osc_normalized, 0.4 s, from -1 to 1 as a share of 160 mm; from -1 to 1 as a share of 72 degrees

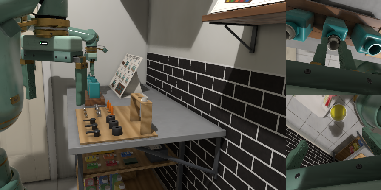R 385 -314 257, -1 0 -100, -94 34 0, 110. L 319 602 174, 1 0 -100, 25 -97 0, 23. Base. Camera 536 -784 375, 6 97 -23, 100 -6 3

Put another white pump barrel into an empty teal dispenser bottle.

[0.000, 0.000, 0.000, 0.000, 0.000, 0.000, -1.00, 0.001, 0.001, -0.024, 0.000, 0.000, 0.000, 0.99, 0.000, 0.000, 0.000]
